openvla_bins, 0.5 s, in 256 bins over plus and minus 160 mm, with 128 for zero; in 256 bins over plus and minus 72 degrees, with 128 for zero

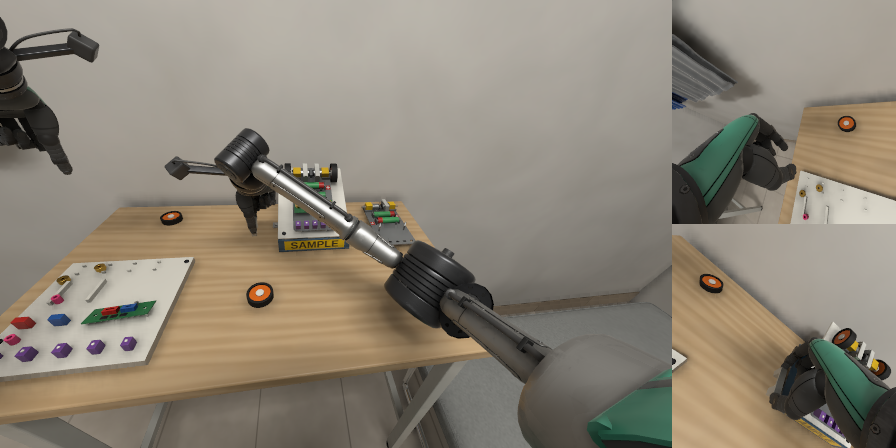R -190 -6 552, -7 81 59, -21 -59 78, 23, tips 15 20 124, 16 73 125, 6 44 64, -10 41 57, -22 41 52. L -473 -107 414, -6 81 58, 74 43 -52, 12, tips 15 -28 124, 15 -66 125, 6 -44 74, -10 -40 66, -21 -39 59. Base. Head -20 26. Camera 1265, 6 -81 -58

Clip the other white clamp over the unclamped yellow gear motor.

204 109 84 127 128 129 22 128 128 128 128 128 128 128 128 128 128 128 128 128 129 127 128 128 128 128 128 128 33 128 128 128 128 128 128 128 128 128 128 128 128 128 128 128 128 128 128 128 128
